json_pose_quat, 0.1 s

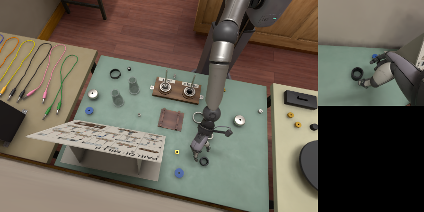R 664 -401 61, 43 25 -87, 50 -87 0, 37, tips 12 5 105, 13 73 105, 5 36 63, -8 34 56. Base. Camera 777 -620 897, -40 7 -91, 14 99 2
{"arm": {"position": [0.664, -0.401, 0.061], "rotation": [0.066, -0.934, -0.249, -0.248], "gripper": 0.037, "thumb": [0.012, 0.005, 0.105], "index": [0.013, 0.073, 0.105], "middle": [0.005, 0.036, 0.063], "ring": [-0.008, 0.034, 0.056]}, "base": [0.000, 0.000, 0.000]}

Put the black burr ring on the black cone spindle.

{"arm": {"position": [0.669, -0.397, 0.053], "rotation": [0.065, -0.934, -0.250, -0.248], "index": [0.013, 0.074, 0.105], "middle": [0.005, 0.037, 0.063]}}
